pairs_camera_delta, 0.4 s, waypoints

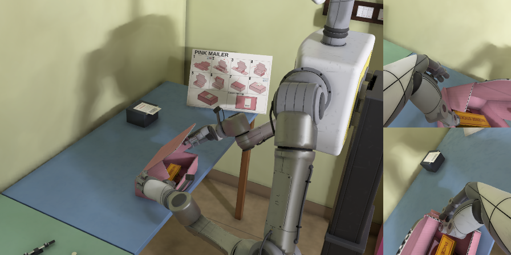R -18 57 1715, -88 47 2, -4 -11 99, 6, tips 16 36 135, 25 56 136, 7 60 136, -11 58 131. L -113 176 1474, 5 -11 99, 97 24 -2, 82, tips 11 -1 134, 25 -99 136, 7 -100 135, -11 -100 131. Base. Camera 1051, 3 -86 -51

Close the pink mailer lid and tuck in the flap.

R: position x=-1 y=+1 z=+0 rotation rx=-0.3 ry=-0.3 rz=+0.0 grip=-6 thumb thumb_x=+2 thumb_y=+8 thumb_z=-2 index index_x=-1 index_y=-3 index_z=-1 middle middle_x=-1 middle_y=-5 middle_z=-2 ring ring_x=+0 ring_y=+0 ring_z=+0 | L: position x=-12 y=-4 z=+12 rotation rx=-1.0 ry=-1.9 rz=+16.4 grip=-1 thumb thumb_x=+0 thumb_y=-1 thumb_z=+0 index index_x=+0 index_y=+0 index_z=+0 middle middle_x=+0 middle_y=+0 middle_z=+0 ring ring_x=+0 ring_y=+0 ring_z=+0 | base forward=+0 left=+0 turn_left=+0.0
